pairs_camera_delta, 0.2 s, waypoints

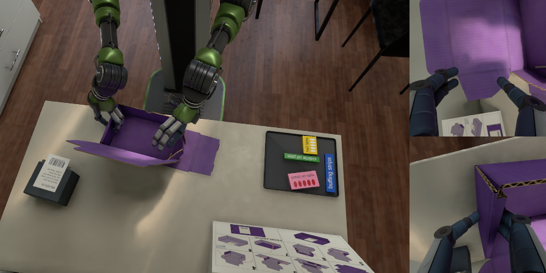R -340 -37 1094, 5 70 71, 97 14 -21, 5, tips 0 -4 144, 12 18 146, -12 19 146. L -119 22 909, -57 81 15, 28 2 96, 69, tips 0 44 146, 12 -42 147, -12 -42 146. Base. Camera 1034, 2 -39 -92

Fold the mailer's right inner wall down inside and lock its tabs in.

R: position x=+0 y=+0 z=+0 grip=-5 thumb thumb_x=+0 thumb_y=+7 thumb_z=-3 index index_x=+0 index_y=-7 index_z=-2 middle middle_x=+0 middle_y=-8 middle_z=-2 | L: position x=+8 y=+3 z=-1 rotation rx=+0.2 ry=-2.2 rz=-4.6 grip=+1 thumb thumb_x=+0 thumb_y=+0 thumb_z=+0 index index_x=+0 index_y=-1 index_z=+0 middle middle_x=+0 middle_y=+0 middle_z=+0
